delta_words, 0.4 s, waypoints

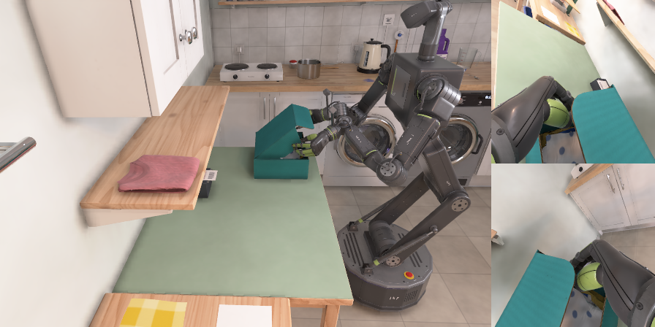R 212 637 1469, -92 30 -24, -18 22 96, 1, tips 15 37 124, 22 53 126, 4 53 126, -13 52 121, -28 49 110. L 194 646 1230, -91 30 30, 24 -23 94, 1, tips 16 -35 124, 21 -51 126, 4 -51 124, -12 -50 121, -28 -49 109. Base. Camera 1625, -1 51 86, 100 3 0

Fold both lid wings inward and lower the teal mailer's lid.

R away 5 tipaway 0 close 1t503508498i499496499m500493497r501500500l500500500 L down 4 near 5 cw 1 tipright 1 open 22t500511500i502482501m500487501r500489500l499489500 B500500500
